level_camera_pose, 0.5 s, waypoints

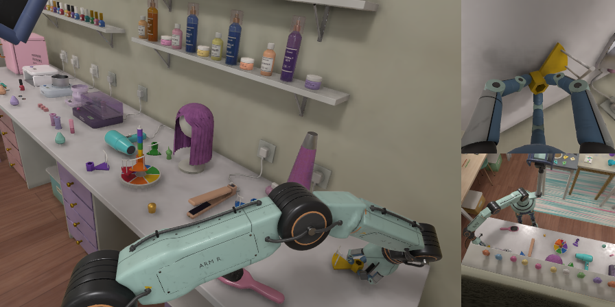R 473 662 636, -10 86 50, -16 -51 85, 27, tips 0 -21 146, 19 10 147, -19 11 146. Base. Camera 693, 6 46 89, 99 -12 0
R618665409490586550484449585027t500500500i500500500m500500500 B500500500

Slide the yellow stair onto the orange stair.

R603627415523577560530436571012t500506497i490495495m510495496
